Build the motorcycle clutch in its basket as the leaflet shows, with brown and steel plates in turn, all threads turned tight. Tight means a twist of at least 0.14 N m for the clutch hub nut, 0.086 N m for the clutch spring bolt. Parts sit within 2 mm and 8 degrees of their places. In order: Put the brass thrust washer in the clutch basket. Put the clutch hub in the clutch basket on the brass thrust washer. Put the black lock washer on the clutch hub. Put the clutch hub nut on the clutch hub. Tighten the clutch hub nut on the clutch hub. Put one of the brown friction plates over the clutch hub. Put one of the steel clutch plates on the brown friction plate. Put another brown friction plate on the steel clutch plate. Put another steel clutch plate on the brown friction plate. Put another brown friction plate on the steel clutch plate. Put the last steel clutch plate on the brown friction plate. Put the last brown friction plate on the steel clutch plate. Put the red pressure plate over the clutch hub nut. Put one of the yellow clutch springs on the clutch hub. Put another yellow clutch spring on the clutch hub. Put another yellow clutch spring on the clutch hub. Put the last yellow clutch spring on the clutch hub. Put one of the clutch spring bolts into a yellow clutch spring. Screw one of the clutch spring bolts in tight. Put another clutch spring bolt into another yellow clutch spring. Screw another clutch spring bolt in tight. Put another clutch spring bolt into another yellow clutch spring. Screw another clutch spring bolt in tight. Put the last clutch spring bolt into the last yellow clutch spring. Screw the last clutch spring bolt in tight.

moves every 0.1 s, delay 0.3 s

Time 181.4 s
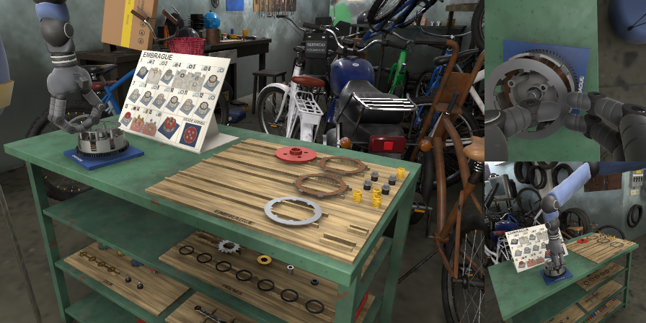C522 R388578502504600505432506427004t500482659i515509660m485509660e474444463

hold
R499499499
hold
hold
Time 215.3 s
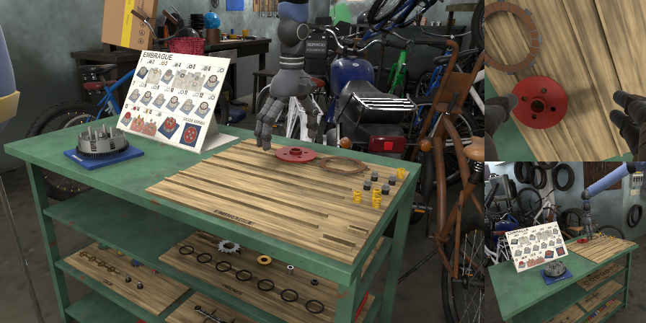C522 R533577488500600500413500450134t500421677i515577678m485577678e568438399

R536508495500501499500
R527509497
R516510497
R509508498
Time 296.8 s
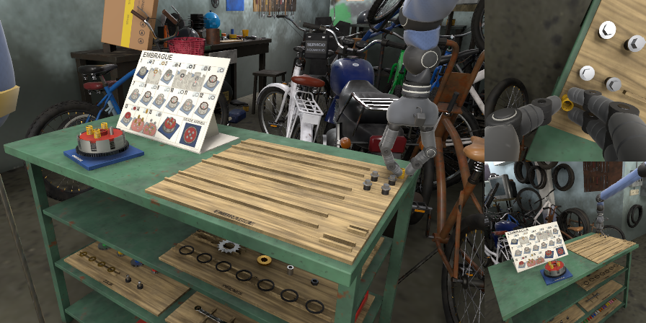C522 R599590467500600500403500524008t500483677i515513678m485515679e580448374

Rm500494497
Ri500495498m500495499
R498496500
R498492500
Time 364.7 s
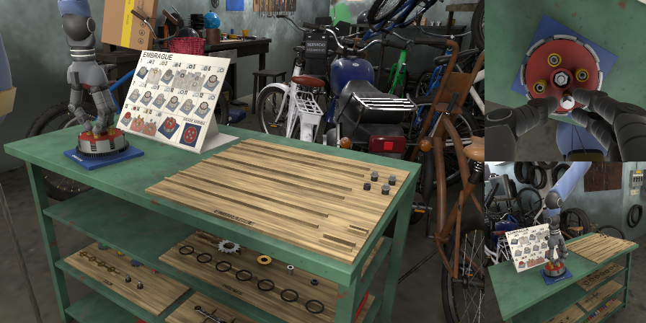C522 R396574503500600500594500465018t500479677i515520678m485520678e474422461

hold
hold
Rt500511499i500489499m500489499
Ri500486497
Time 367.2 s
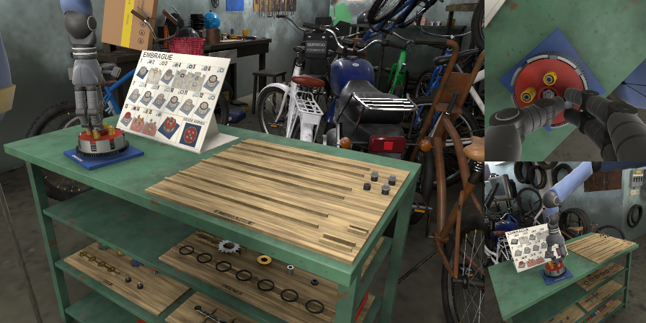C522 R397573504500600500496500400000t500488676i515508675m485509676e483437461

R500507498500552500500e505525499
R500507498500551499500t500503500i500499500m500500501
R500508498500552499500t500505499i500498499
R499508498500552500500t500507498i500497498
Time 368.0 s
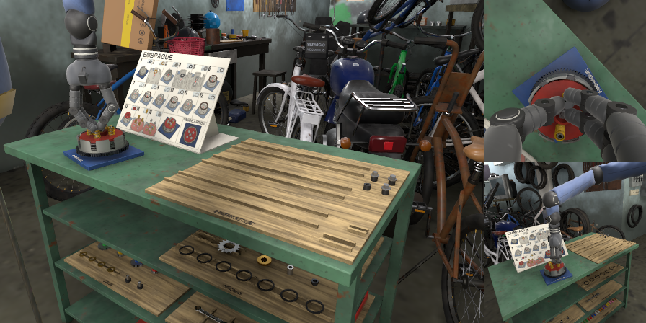C522 R398573503499600501400499497000t500488676i515507676m485509676e491455459

R498508498499552500500
R498508498499552500500t500502499i500498499m500498500e499521497
R499508498499551500500t500503498i500497498m500495499e500517497
R499508499499536500500t500505497i500497499m500491498
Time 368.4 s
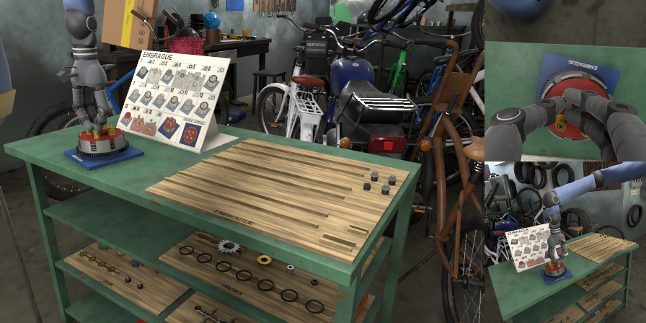C522 R398573503500600501424499565000t500489676i515507676m485510677e492462458

Rt500508496m500488498
R501507498499504500500t500511496i500502502
Rt500514495i500506503m500487497
R501507498
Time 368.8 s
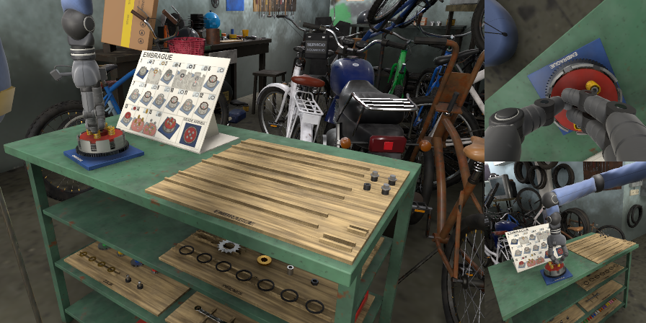C522 R397573503500600501479499598000t500487676i515504674m485512677e492467457

hold
Rt500501500i500502501m500496499
R501505499i500501500m500498499
R501503499t500499500m500501500e500495501
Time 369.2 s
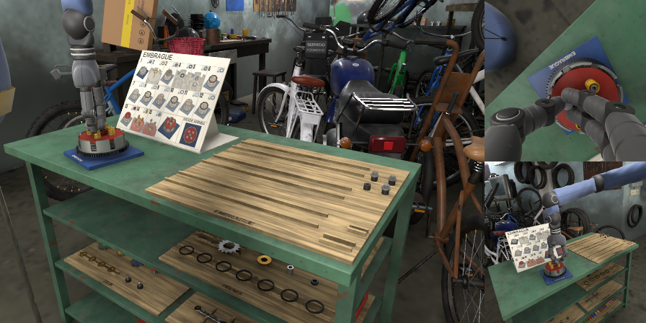C522 R397573502500600501482499598000t500489676i515504675m485512678e492467457

R501502499t500498500i500502500m500501500e499490502
R501501499t500497500i500504501m500503501e499488502
R500500499t500496500i500505501m500504501e500489501
R500498499t500492500i500512502m500507501e498488502
R500496500500493500500i500516503m500507500e497477503
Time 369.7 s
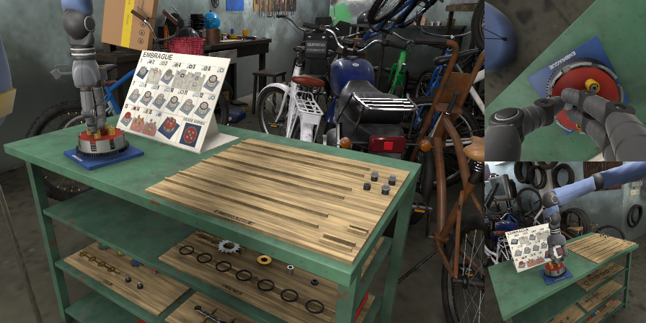C522 R397573502500600500482500598000t500487676i515504674m485513678e492465458

R501494500500483500500t500496500i500518504m500506500e494462505
R500493500500476500500i500511503m500502500
R500496499500472500500i500502501m500499500
R500499500500471500500i500497500e489465503
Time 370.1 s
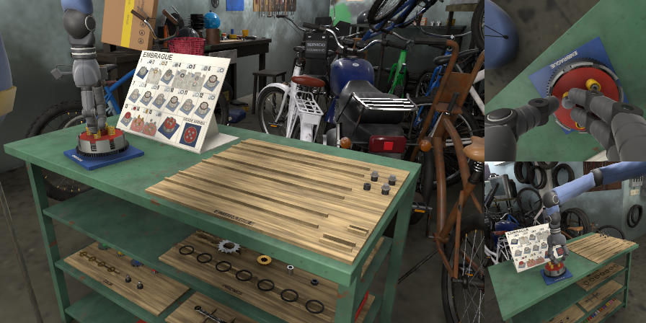C522 R397572502500600500476500597016t500480676i515516676m485520678e491458458

R500501500500470500500
R499499501500469499500
R499502499500470500500
R500501501500470500500e499497500
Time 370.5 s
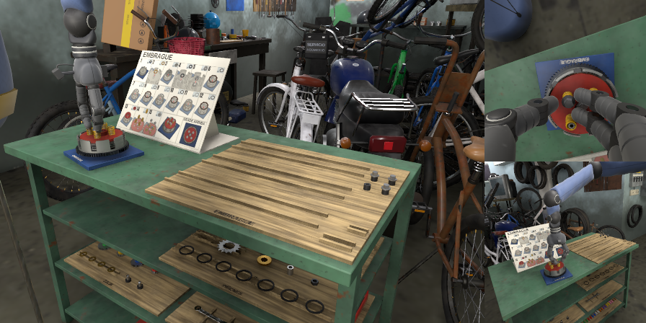C522 R398572503500600500439500579019t500479676i515521678m485520678e488444460

R500501500500470500500
R499502500500470500500
R499501500500470499500
R498502500500470499500
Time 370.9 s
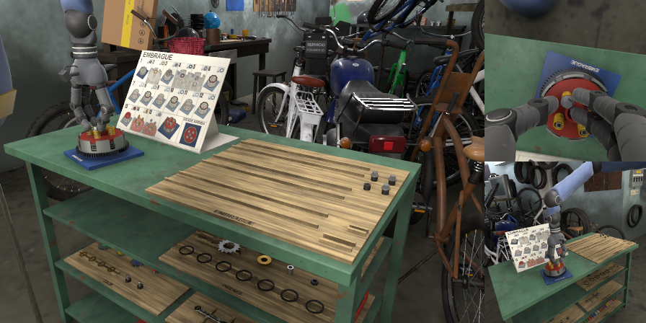C522 R398573503500600500411500545018t500479676i515519678m485520678e485438460

R498501500500471500500
R499500500500480500500
hold
hold
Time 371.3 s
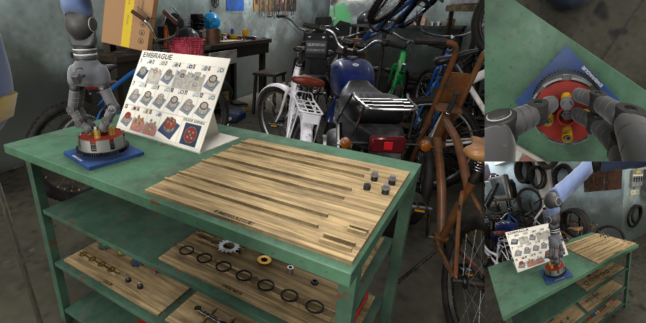C522 R398574503500600500400500503018t500479676i515519678m485520678e483435461

R499499500500489500500
R499499500500477500500
R499499500500472500500
R498498500500474500500e490490501
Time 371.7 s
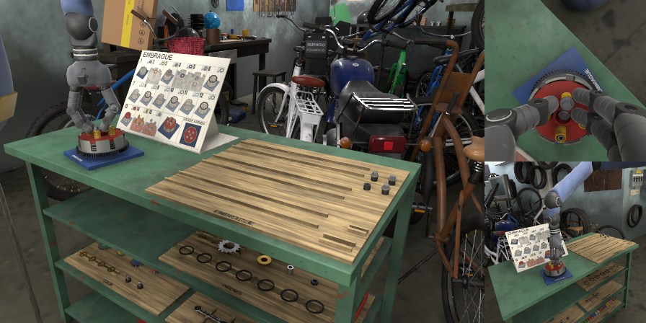C522 R398574503500600500401500489018t500479676i515519678m485520678e482433461

R499498500500484500500
R499499500501494500500
hold
hold
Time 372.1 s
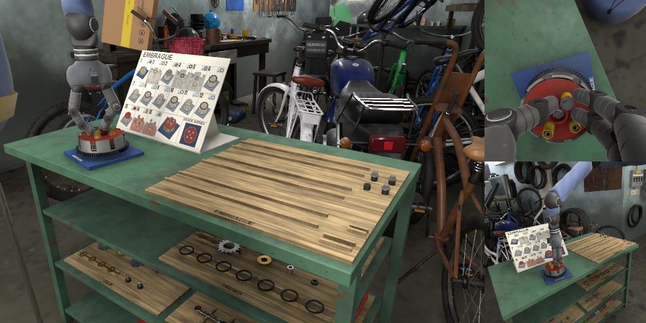C522 R398574504500600500411500454018t500479676i515519678m485520678e480429461

Rt500511500i500489499m500489499
Rt500511499i500487497
hold
Rt500510497i500484494m500489497
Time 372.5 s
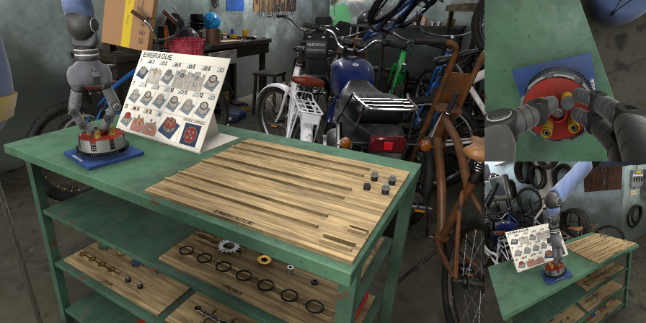C522 R398574504500600500412500452017t500479676i515519678m485519678e479428461

Rt500515496i500484494m500485495
Rt500520494i500485494m500484494
Rt500521492i500485493m500484493
Rt500523490m500487494
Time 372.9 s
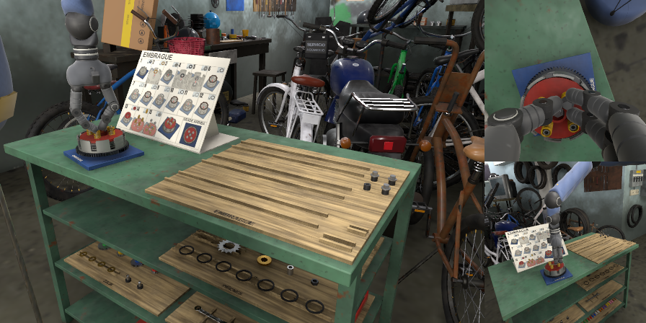C522 R398573504500600500412500452002t500485677i515508676m485511678e479428461

Rt500523487i500483491
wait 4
R498504500
R498506500500502499500
R499506500500515499500
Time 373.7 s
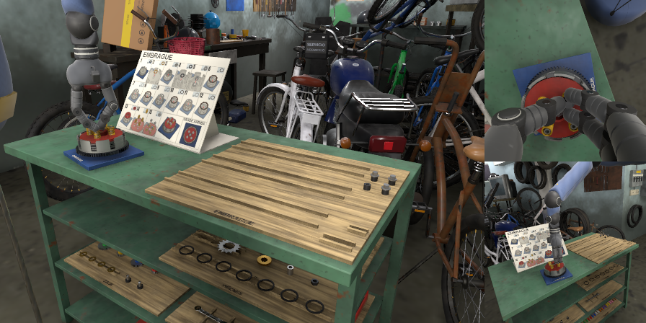C522 R398573504499600500412500452000t500489676i515508676m485508677e480428461

R499506499500529500500
R499506499500541500500t500501499i500498499m500499500e510522500
R499506499500544500500i500499499e508523500
R499506500500531499500t500503498i500500498m500495501e503518501
Rt500506497i500503499m500492501
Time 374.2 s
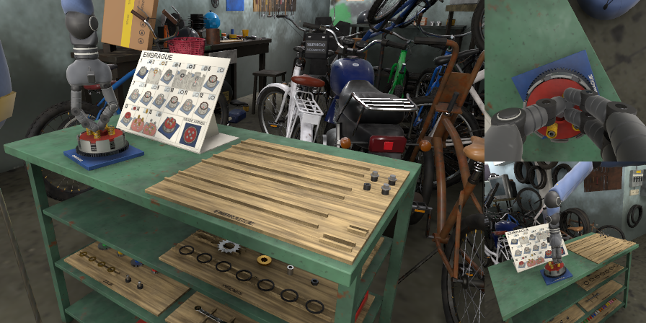C522 R398573504500600500405500470000t500489676i515506676m485510676e481431461

Rt500509497i500507500m500491501
Rt500513495i500510503m500491500
hold
Rt500502499i500502502m500499499
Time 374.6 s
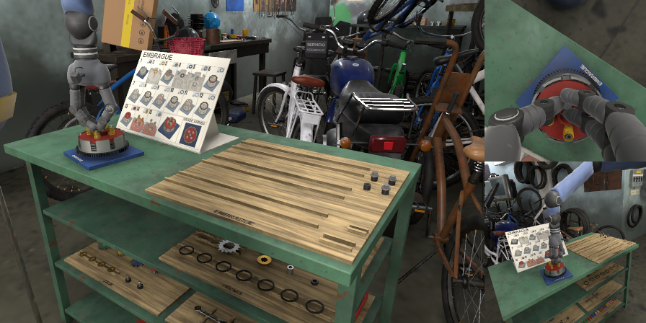C522 R398573503500600501401499512000t500487676i515503673m485510677e484436461

R499505498t500499500i500500501m500499499
R499503498t500498500i500500499m500500499
R499502498t500497500i500502500m500502500
R499501498t500496500i500504501m500504501
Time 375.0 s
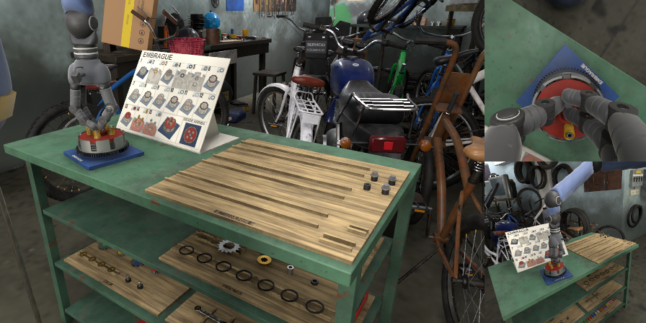C522 R398573504499600501401499512000t500488676i515504672m485509678e484436460

R499499498t500495500i500506502m500507501
R499499498499499500500t500495500i500514505m500512501
R498499498499493500500i500519506m500512501
R498500500500485500500i500519506m500507501
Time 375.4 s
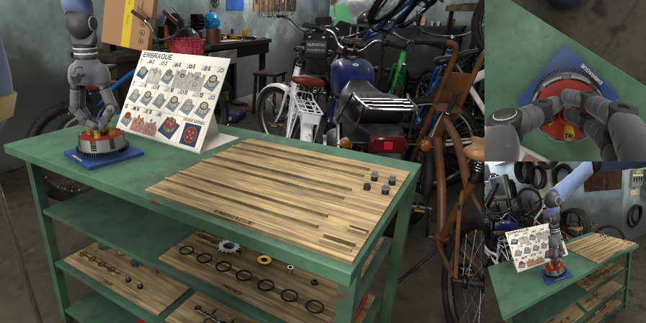C522 R398573504500600501401500512000t500484677i515504671m485509677e484436461

R498501500500480500500i500519506m500501500
R499501500500478500500i500502502e493492501
R499500500500477500500i500494500m500498500
R499500499500478499500i500492499
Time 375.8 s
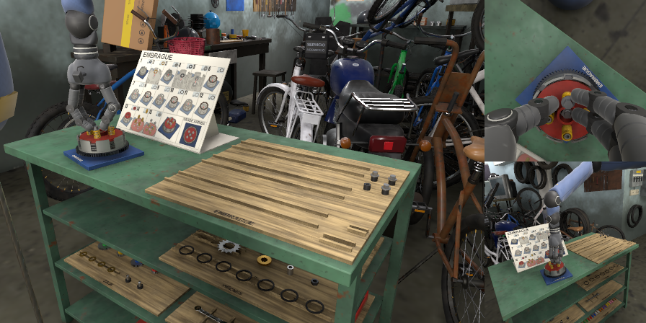C522 R398573503500600500400500502019t500479677i515521677m485521678e483435461

R499500499500487500500i500495499
hold
hold
hold
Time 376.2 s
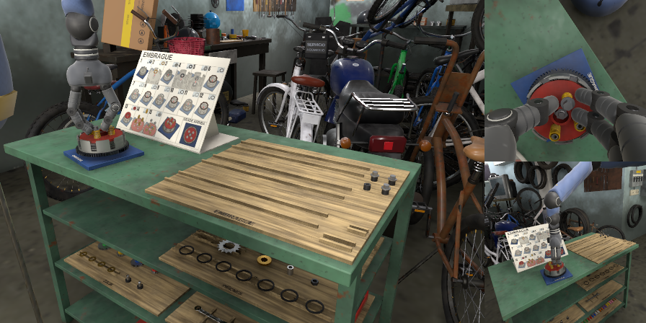C522 R398574504500600500405500470019t500479677i515522679m485520678e481431461

R498494499
R498488499
R499485500
R499487500
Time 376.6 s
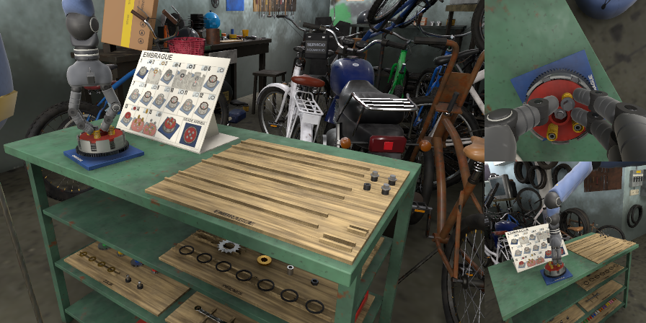C522 R398574504500600500406499466018t500479677i515520678m485519678e481431461

R499491500
hold
hold
hold
